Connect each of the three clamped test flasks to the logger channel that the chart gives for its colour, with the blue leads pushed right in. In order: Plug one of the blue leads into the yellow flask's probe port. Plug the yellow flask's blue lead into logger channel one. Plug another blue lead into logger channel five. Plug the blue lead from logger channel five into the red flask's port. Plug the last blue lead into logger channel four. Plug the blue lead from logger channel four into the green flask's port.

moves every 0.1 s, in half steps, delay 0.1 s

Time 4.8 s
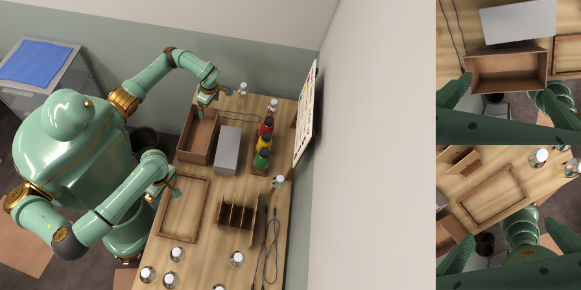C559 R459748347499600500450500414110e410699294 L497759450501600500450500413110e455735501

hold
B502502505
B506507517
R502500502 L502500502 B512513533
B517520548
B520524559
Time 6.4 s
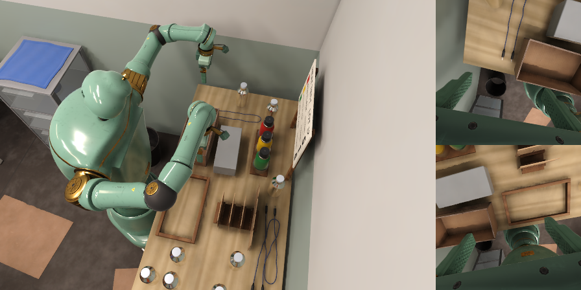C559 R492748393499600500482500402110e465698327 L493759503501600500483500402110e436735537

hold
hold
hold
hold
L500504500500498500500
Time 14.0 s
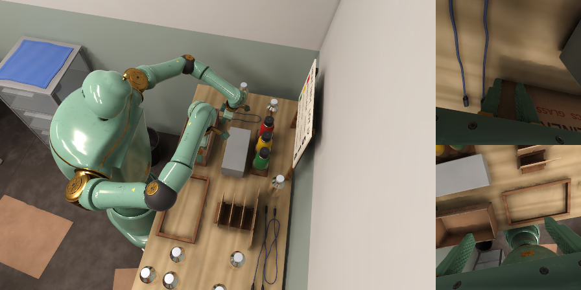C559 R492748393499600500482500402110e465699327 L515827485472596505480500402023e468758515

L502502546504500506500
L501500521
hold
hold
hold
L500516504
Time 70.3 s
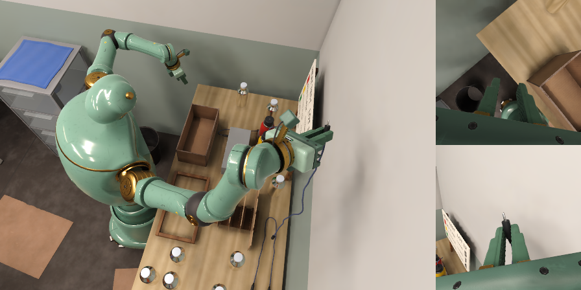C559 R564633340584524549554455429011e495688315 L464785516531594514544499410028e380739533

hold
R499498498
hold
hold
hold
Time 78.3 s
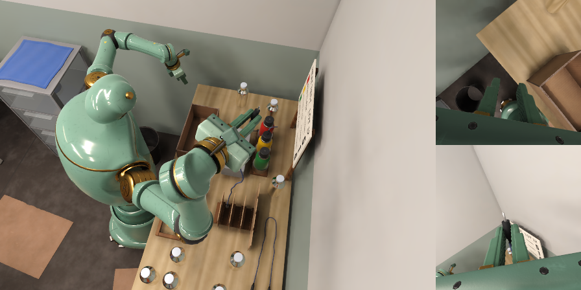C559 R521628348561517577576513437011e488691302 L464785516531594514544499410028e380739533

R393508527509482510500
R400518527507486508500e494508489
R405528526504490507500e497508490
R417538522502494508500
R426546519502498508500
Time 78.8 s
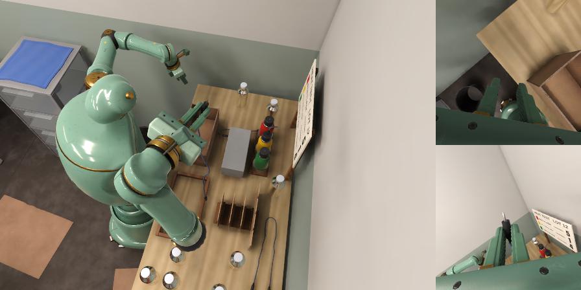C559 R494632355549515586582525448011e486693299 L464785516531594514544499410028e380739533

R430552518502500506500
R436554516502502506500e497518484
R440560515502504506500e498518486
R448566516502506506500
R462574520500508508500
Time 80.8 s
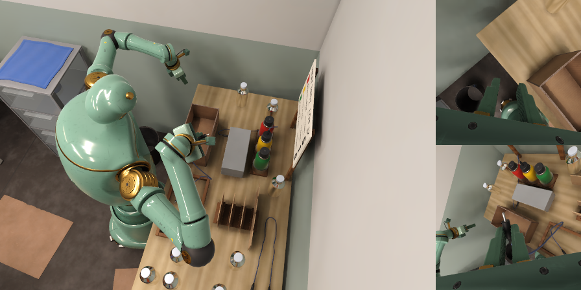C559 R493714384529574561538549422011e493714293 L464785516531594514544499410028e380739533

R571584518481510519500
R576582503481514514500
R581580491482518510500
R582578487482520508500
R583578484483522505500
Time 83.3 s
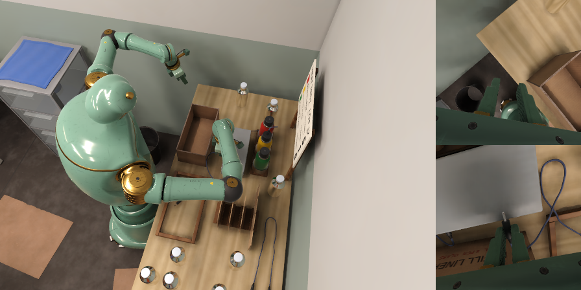C559 R512810421500600499479499402011e517744350 L464785516531594514544499410028e380739533

hold
hold
hold
R487506498501484502500
R474516496501468502500
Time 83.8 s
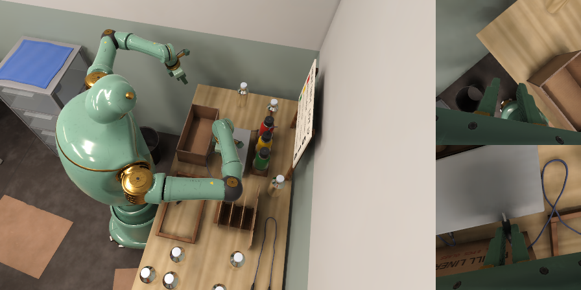C559 R512811421500600500481500402011e517744350 L464785516531594514544499410028e380739533

R467516494500464500500
R469514495500464500500
R481520493500466500500
R494530494500474500500
R501540497500494500500
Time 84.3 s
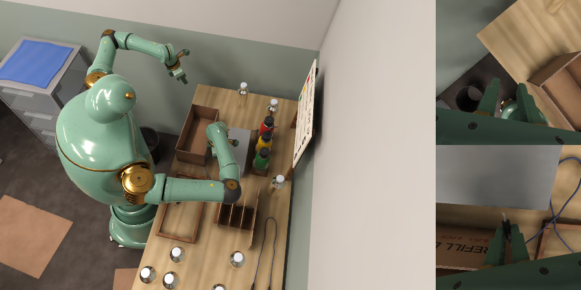C559 R505816419500600500513500401011e516748349 L464785516531594514544499410028e380739533

R501544502500514500500
R498540507500528500500
R499536509500534500500
R501530510502536499500
R501524510502534499500
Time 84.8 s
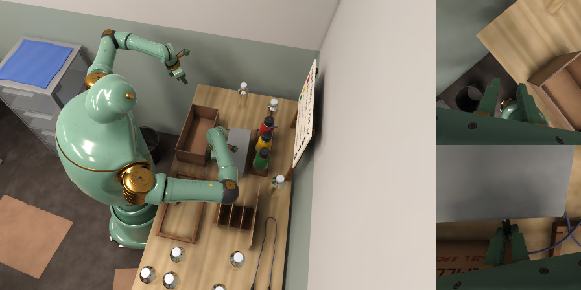C559 R505827421499600499495499400011e514754351 L464785516531594514544499410028e380739533

R500514506502524499500
R501506502500512500500
R500502500
hold
hold
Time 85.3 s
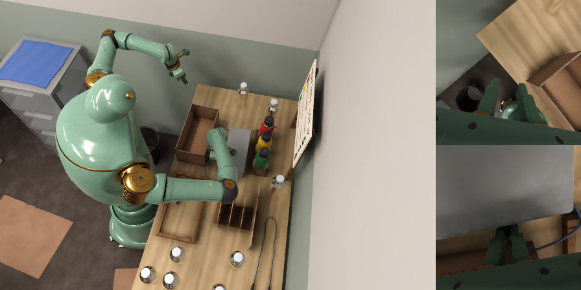C559 R505830422500600500480500402011e514756352 L464785516531594514544499410028e380739533

hold
hold
hold
R498498501
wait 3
R501500497
R505500496
R509500495
R511500496
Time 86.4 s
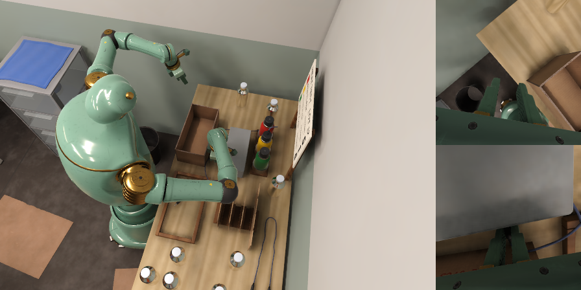C559 R506830422500600500480500402011e514756352 L464785516531594514544499410028e380739533

R514500498
R517500495
R521500493
R521500493
R519500494
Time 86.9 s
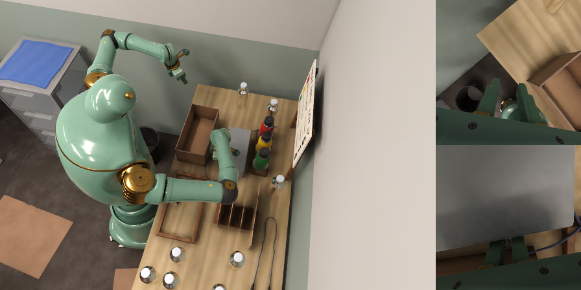C559 R509830421498600500481500402011e514756351 L464785516531594514544499410028e380739533

hold
hold
hold
R503500497
R497500499
R496500499
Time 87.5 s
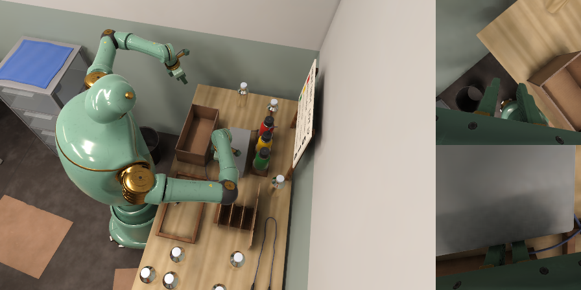C559 R510830421499600500480500402011e514756351 L464785516531594514544499410028e380739533

hold
hold
R495500497500502500514
R495500497500502500512
R497498499
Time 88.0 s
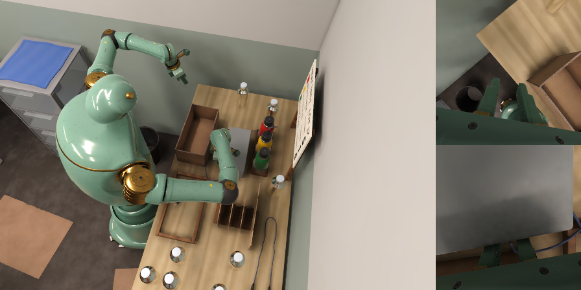C559 R509830421500600500480500402024e514756351 L465786516531594514544499410028e380739533

hold
R500496500
R498482501
R496462499501498502505
R489440491501494504500
R479428479500490508500
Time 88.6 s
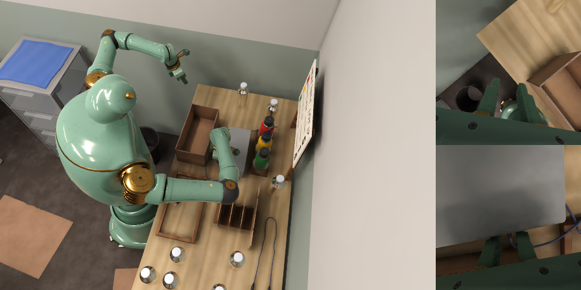C559 R509826421500600500480500402028e515754351 L464785516531594514544499410028e380739533

R467442462500480515500
R456468447502472518500
R451484438500470521500
R450492436499468523500
R453496437497468524500e491510452
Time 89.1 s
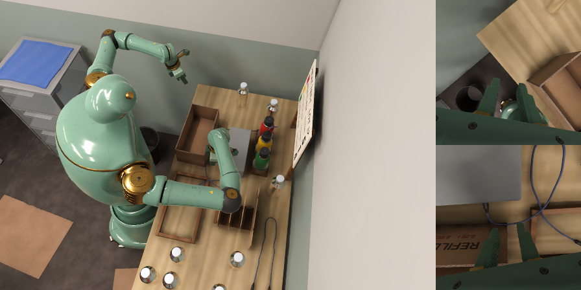C559 R500814410487599501499501400028e516748339 L464785516531594514544499410028e380739533

R451498438495468523500e490514461
R449502438495468523500e491508465
R450506440495468523500e492506473
R450510442492468521500e492510482
R449514445490468522500
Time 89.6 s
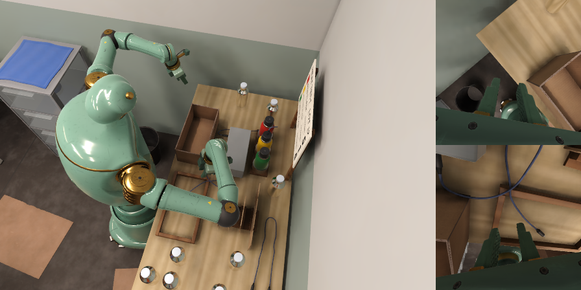C559 R487813395468594491528500404028e513750328 L464785516531594514544499410028e380739533

R450520447488468523500
R449522451488468521500
R448526454487470519500
R451530457489470518500
R454532462488472516500
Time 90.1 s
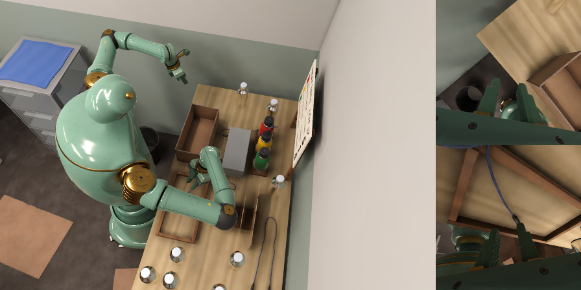C559 R474819381456585471554499416028e512754328 L464785516531594514544499410028e380739533

R458530467488474514500
R469522476490480509500
R481514485494488506500
R489508493497494503500
hold
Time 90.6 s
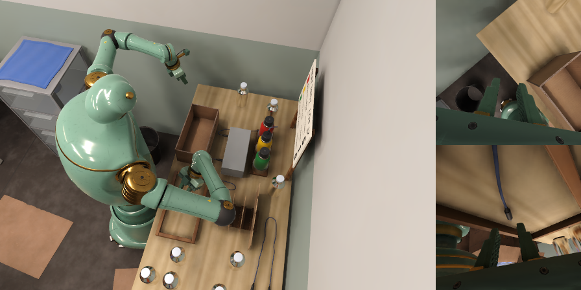C559 R464825373455577455570500429028e511760333 L464785516531594514544499410028e380739533

R499500498
hold
R499500498
R496506493
R489516487
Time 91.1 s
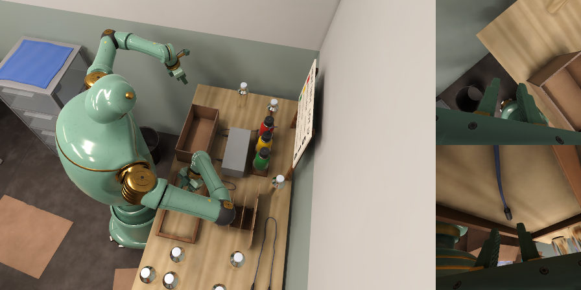C559 R464826373455576454571500430028e511761333 L464785516531594514544499410028e380739533

R486526481
R486532481
R491530486
R496524493e489520491
R499516498
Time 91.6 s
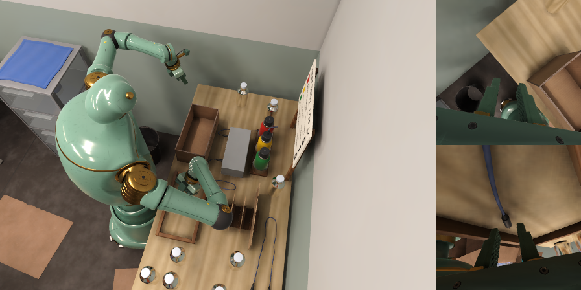C559 R461833369455576454571500430028e509765330 L464785516531594514544499410028e380739533

R500508500
R498504501
R498504501
R500506500
R500506500
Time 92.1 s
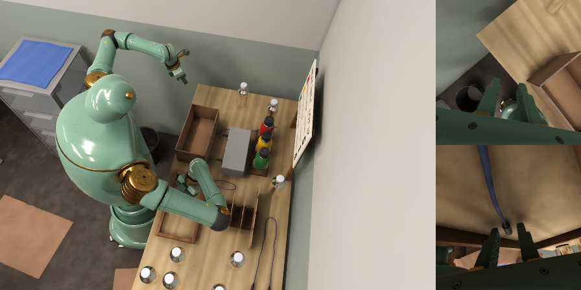C559 R461835369455576454571500430028e507767330 L464785516531594514544499410028e380739533

hold
hold
R500498500501502497500
R500494500
hold
hold
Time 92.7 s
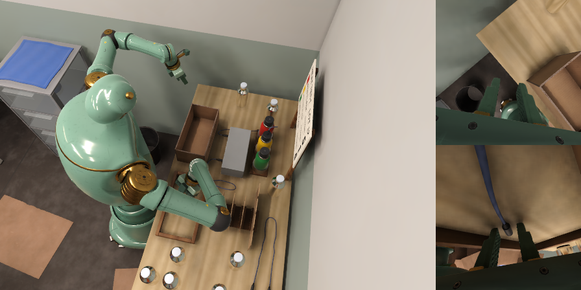C559 R461835369455577455570500429028e507767329 L464786516531594514544499410028e380739533

R500500500500500500472
hold
hold
R497498499
R500496500
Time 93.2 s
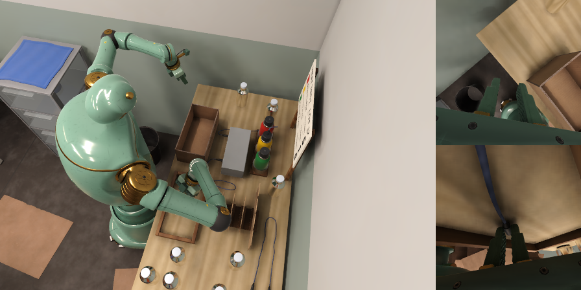C559 R461835369455577455570500429010e507767329 L464785516531594514544499410028e380739533

R503482503503500497500
R507462508505502494500
R514438517508506491500
R520416523511508488500
R528404529514508485500
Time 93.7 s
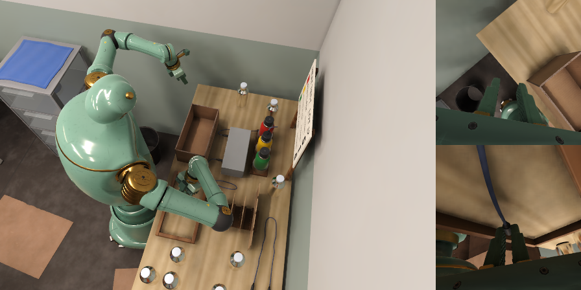C559 R463828371457580459569499428011e509762328 L464785516531594514544499410028e380739533

R534404535514508485500
R544408547515510483500e516438503
R553414557517512480500
R560428565517512480500
R570438575518512478500
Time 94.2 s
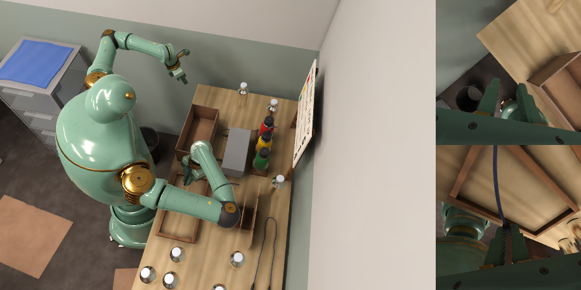C559 R473803382468591474562500422011e514744328 L464786516531594514544499410028e380739533

R576452581517512476500
R578464582517512476500
R580472582517512476500e506488540
R583474583517512474500e505494542
R585474582516512472500e504494547
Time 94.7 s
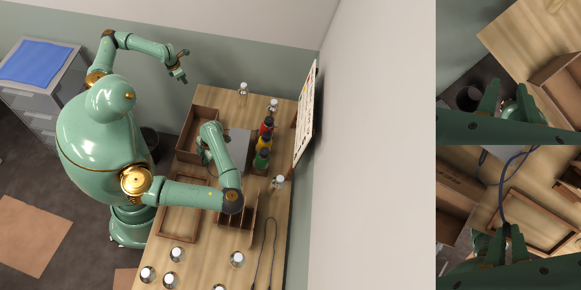C559 R493791403487599492553500415011e517735337 L464785516531594514544499410028e380739533

R585476584518514469500
R586478586519514467500
R585476584517514467500
R584478580516514465500
R584478580516516464500
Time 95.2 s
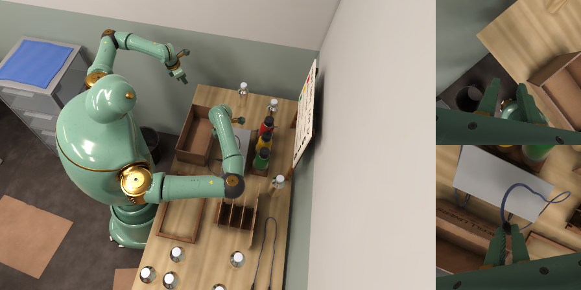C559 R516785425513599506542500409011e517733350 L464785516531594514544499410028e380739533

R581480577516516464500e493512557
R583480577516514464500
R583484570513514462500
R586488565511514463500
R591494557511514461500
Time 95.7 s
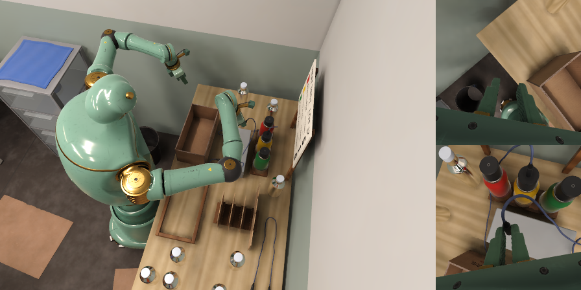C559 R538780446544589513529500404011e515734366 L464785516531594514544499410028e380739533

R595500550511514461500
R594506538509514463500
R588510527507512468500
R568512516505508475500
R545508509503504482500
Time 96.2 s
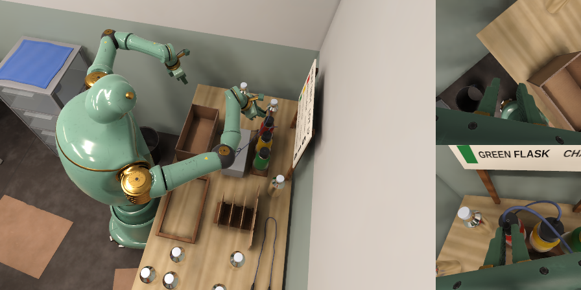C559 R563780458571570512516500401011e510739380 L464785516531594514544499410028e380739533

R522504504
hold
R499502498499500498500
hold
hold
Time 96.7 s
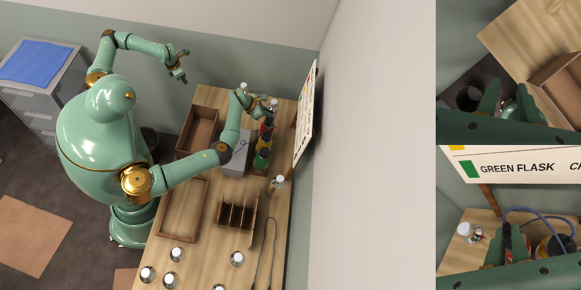C559 R569782459576564511514500401011e508741383 L464785516531594514544499410028e380739533

hold
hold
hold
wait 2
R500512500
R501522502
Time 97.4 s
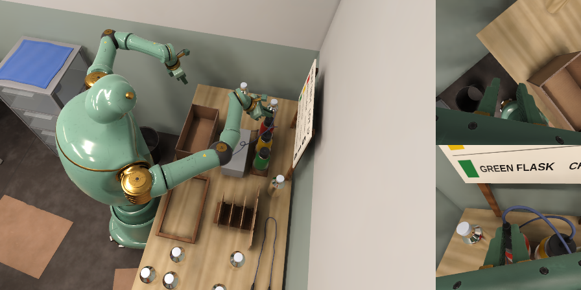C559 R569782459576564511514500401011e508741383 L464785516531594514544499410028e380739533

R500524500
R500518500e499502503
R499518498
R497520499
R500526500
